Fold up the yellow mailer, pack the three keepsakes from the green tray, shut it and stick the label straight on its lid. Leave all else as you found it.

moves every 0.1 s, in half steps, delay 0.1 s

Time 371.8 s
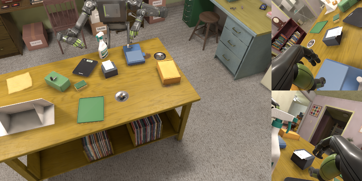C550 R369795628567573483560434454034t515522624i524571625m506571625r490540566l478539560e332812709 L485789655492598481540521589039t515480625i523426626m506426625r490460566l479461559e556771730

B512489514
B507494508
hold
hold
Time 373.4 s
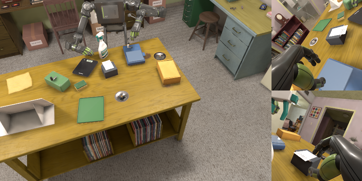C550 R391810618572568485555431453034t515522624i524571625m506571625r490540566l478539560e340821702 L485789652493598480535521591039t515480625i523426626m506426625r490460566l479461559e553771730

R552520489500504494500
hold
R498500501
hold
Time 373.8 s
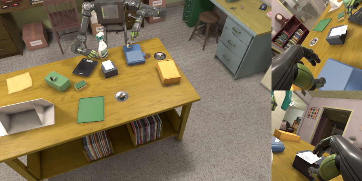C550 R401814616574566484552430451034t515522624i524571625m506571625r490540566l478539560e348825703 L485789652493598480535521591039t515480625i523426626m506426625r490460566l479461559e553771730

R501502502 L498498501
R514520498501502492500
R527540492501504483500
R538538486499506480500
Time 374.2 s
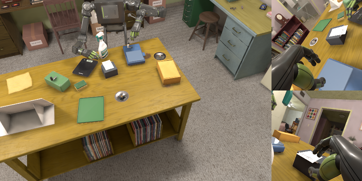C550 R403817616576562483548428450034t515522624i524571625m506571625r490540566l478539560e350826703 L485789652493598480535521591039t515480625i523426626m506426625r490460566l479461559e553771730

R544526483498506483500e527508500
R539514484499504490500e505496493
R529502485e497490487
R525498486e502490485
